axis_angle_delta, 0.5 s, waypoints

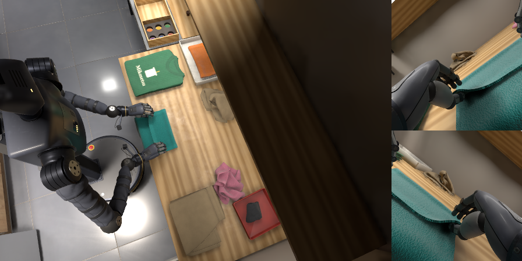R 444 -125 795, 63 14 -77, 75 17 64, 16, tips 15 31 124, 21 62 125, 4 62 125, -13 62 122, -27 64 110. L 442 87 796, 63 -14 -76, -75 15 -65, 16, tips 15 -31 125, 21 -62 125, 4 -62 125, -12 -62 122, -28 -63 109. Base. Camera 429 -482 2136, 17 27 -95, 94 -35 7

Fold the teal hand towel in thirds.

right position: -0.1 0.0 0.2; gripper: 2.6; thumb: 0.0 -0.5 0.0; index: 0.0 0.5 0.0; middle: 0.0 0.5 0.0; ring: 0.0 0.6 0.0; little: 0.0 0.6 0.0
left position: 0.0 0.0 0.2; gripper: 2.6; thumb: 0.0 0.4 0.0; index: 0.0 -0.5 0.0; middle: 0.0 -0.5 0.0; ring: 0.0 -0.6 0.0; little: 0.0 -0.6 0.0
base: 0.0 0.0 0.0
